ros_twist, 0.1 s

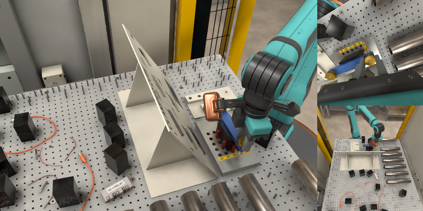R 410 109 99, 0 1 -100, 45 89 1, 29. Base. Camera 857 377 726, -38 -58 -72, -83 55 0

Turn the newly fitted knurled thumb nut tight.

twist: {linear: {x: 0.000, y: 0.000, z: 0.000}, angular: {x: 0.03, y: -0.01, z: -2.03}}
gripper: {position: 0.000}
cmd_vel: {linear: {x: 0.000, y: 0.000}, angular: {z: 0.00}}
